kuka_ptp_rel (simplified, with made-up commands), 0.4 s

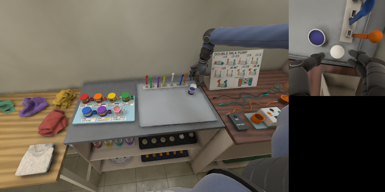R joints 103 59 -123 81 -70 10 115, 788 -634 65, 0 0 -100, 100 -7 0, 71, tips 0 -47 177, 15 46 178, -15 46 178. Torso joints 765. Base. Head -15 46. Camera 135 -30 721, 67 -18 -72, -26 -97 0

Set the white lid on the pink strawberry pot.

GRIP(152.3)
SET_thumb({thumb_x 0.0, thumb_y -41.9, thumb_z -0.3})
SET_index({index_x 0.0, index_y 41.0, index_z -0.7})
SET_middle({middle_x 0.0, middle_y 42.4, middle_z -0.9})
